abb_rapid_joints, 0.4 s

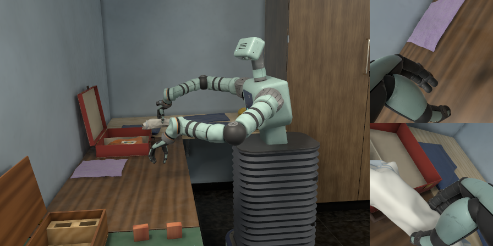R joints 85 69 -76 95 93 -112 152, 588 -349 167, 8 2 -100, 40 -92 1, 29, tips 13 12 105, 18 53 106, 3 54 106. L joints 59 60 -49 99 75 -68 51, 589 218 103, 0 0 -100, -94 33 0, 32, tips 13 -17 104, 17 -62 105, 4 -62 105. Torso joints 206. Base. Camera 536 1691 625, -5 -97 -23, -100 6 -3
T_ROB_R: MoveAbsJ [84.7,68.7,-76.3,95.2,93.4,-112.1,151.8], vmax, fine, tool0;
T_ROB_R: g_MoveTo 28.7;
T_ROB_R: Set_thumb [12.5,12.4,104.6];
T_ROB_R: Set_index [17.8,53.3,106.2];
T_ROB_R: Set_middle [2.9,54.0,105.8];
T_ROB_L: MoveAbsJ [58.7,60.2,-49.1,98.6,74.8,-68.3,50.5], vmax, fine, tool0;
T_ROB_L: g_MoveTo 32.5;
T_ROB_L: Set_thumb [12.6,-17.0,104.5];
T_ROB_L: Set_index [17.3,-62.1,105.0];
T_ROB_L: Set_middle [3.6,-62.0,105.3];
Set_torso [206.0];
Set_base [0.0,0.0,0.0];

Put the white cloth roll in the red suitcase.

T_ROB_R: MoveAbsJ [84.4,69.6,-76.6,91.0,94.3,-112.9,151.7], vmax, fine, tool0;
T_ROB_R: g_MoveTo 13.8;
T_ROB_R: Set_thumb [13.7,24.4,103.6];
T_ROB_R: Set_index [17.4,45.2,103.9];
T_ROB_R: Set_middle [3.1,49.9,104.4];
T_ROB_L: g_MoveTo 32.8;
T_ROB_L: Set_thumb [12.7,-16.8,104.5];
T_ROB_L: Set_index [17.3,-62.2,105.0];
T_ROB_L: Set_middle [3.6,-62.4,105.3];
Set_base [-0.1,0.0,0.0];
